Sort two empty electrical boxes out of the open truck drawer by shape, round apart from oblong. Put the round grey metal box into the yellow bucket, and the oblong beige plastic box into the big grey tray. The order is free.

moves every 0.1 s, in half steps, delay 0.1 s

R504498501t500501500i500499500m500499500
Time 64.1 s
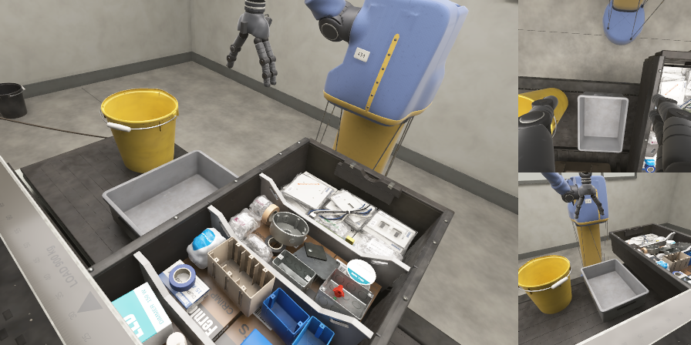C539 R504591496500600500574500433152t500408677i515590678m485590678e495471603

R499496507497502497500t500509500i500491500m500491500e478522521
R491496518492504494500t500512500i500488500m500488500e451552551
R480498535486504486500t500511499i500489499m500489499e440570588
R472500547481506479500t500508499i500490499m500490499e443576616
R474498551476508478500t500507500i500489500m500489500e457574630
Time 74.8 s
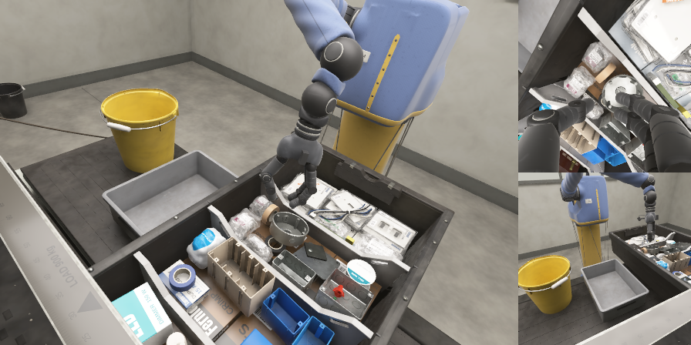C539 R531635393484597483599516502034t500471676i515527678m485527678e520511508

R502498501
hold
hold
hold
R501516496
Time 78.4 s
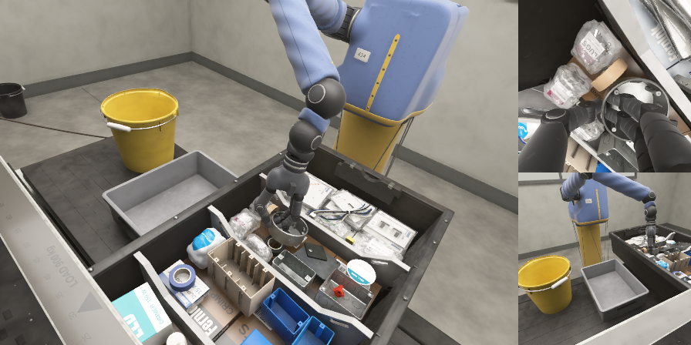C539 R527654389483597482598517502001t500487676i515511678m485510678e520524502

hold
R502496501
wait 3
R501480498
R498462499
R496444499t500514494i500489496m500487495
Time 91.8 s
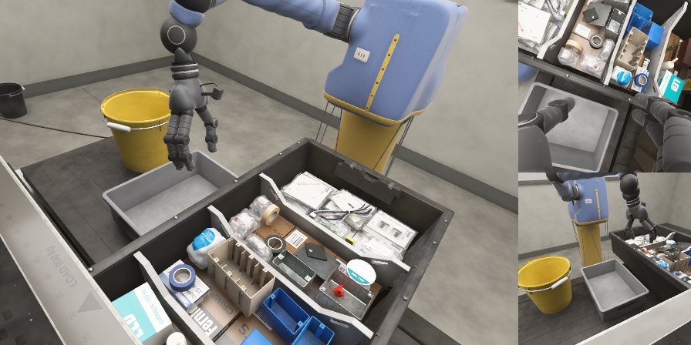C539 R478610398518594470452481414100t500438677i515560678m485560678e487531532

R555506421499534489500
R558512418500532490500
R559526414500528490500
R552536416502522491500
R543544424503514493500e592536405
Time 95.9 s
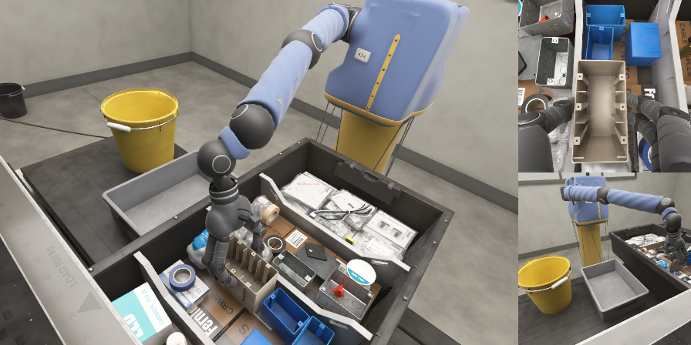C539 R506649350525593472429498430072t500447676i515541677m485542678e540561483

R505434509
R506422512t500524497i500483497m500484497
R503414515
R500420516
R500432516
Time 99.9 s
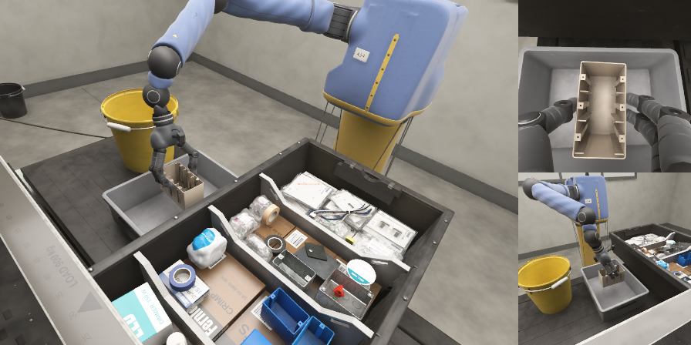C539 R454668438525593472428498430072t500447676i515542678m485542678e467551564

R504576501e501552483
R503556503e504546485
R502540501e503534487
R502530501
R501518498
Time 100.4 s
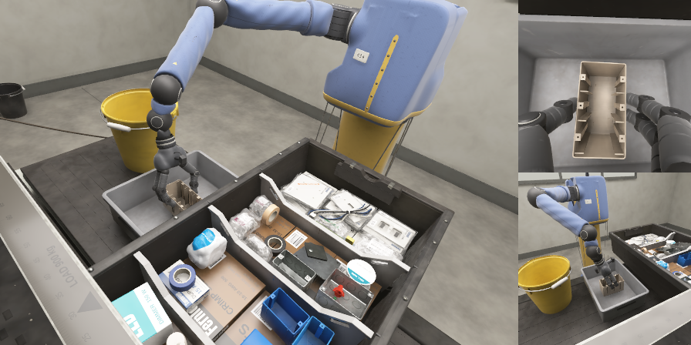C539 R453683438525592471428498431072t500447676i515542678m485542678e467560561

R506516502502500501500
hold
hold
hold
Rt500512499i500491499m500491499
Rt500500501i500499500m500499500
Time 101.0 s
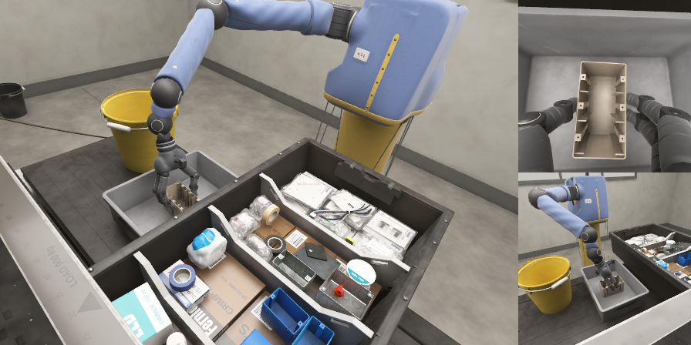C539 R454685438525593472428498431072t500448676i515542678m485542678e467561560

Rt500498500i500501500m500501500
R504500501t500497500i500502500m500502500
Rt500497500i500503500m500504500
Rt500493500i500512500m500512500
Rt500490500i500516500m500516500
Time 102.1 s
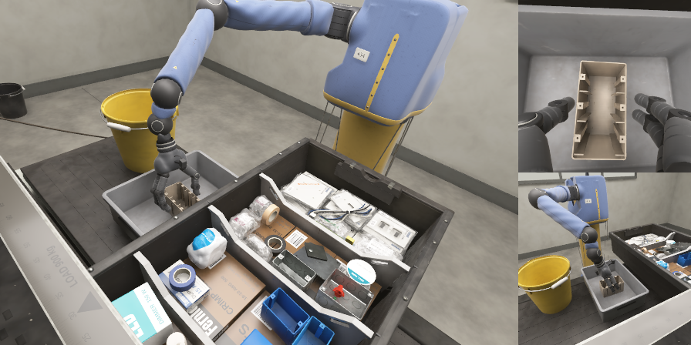C539 R454686438524593472428498431100t500438677i515560678m485560678e467562561

R504466501
R503442500
R503420503
R508406506e499450514
R511398512e500446516
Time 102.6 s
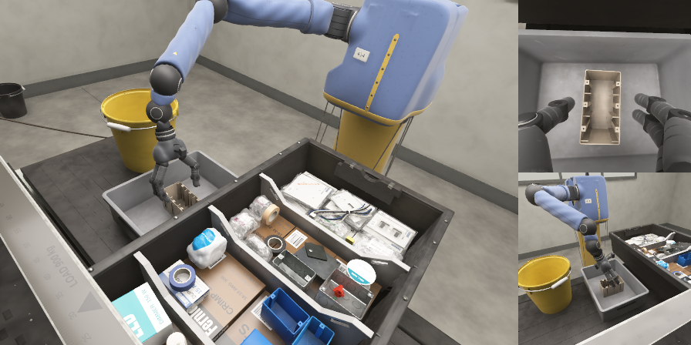C539 R454670439524593471428497431100t500438677i515560678m485560678e466553565

R516396515e501448518
R517398517e501450521
R517396517e502448522
R519396515e505450519
R519400515e506454515
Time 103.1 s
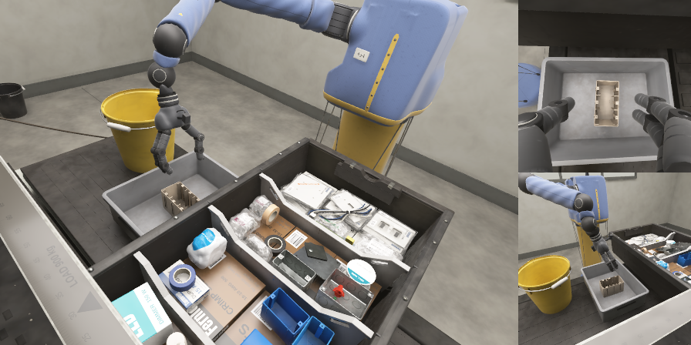C539 R458643443524593471428497431100t500438677i515560678m485560678e466537573

R517412514501500498500e506462512
R512426510e507466508
R511450509
R509468505
R506486502
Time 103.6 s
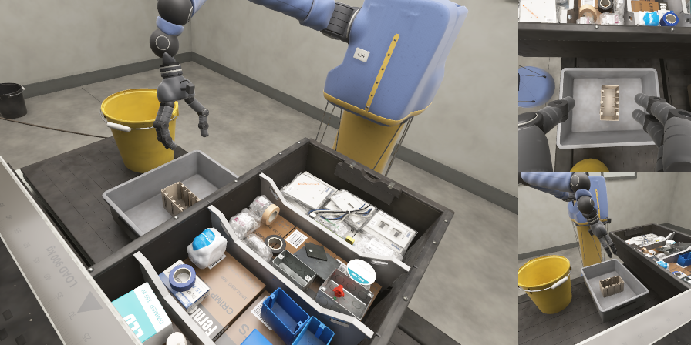C539 R460626446524593471428497431100t500438677i515560678m485560678e467528578

hold
hold
hold
hold
hold
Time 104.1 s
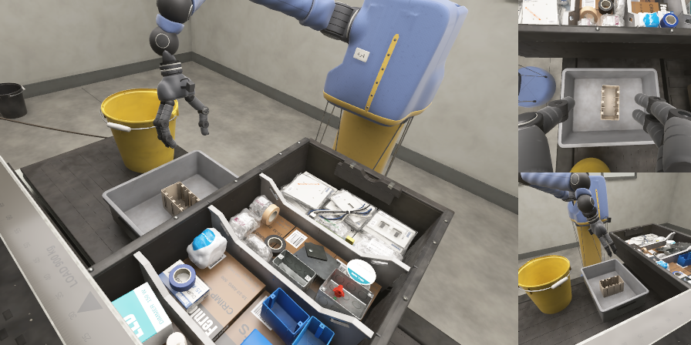C539 R460626446524593471428498431100t500438677i515560678m485560678e467528577

hold
hold
hold
hold
hold
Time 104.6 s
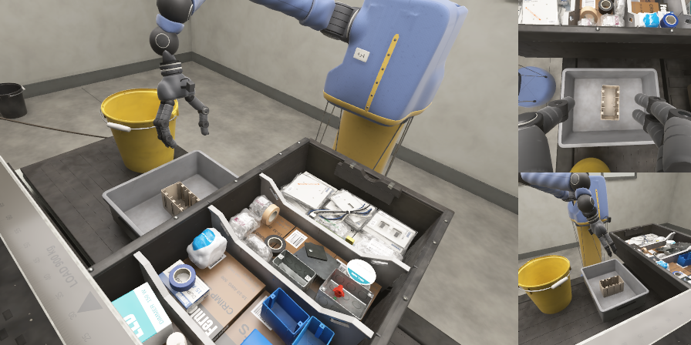C539 R460626446525593471428498431100t500438677i515560678m485560678e467528577

done
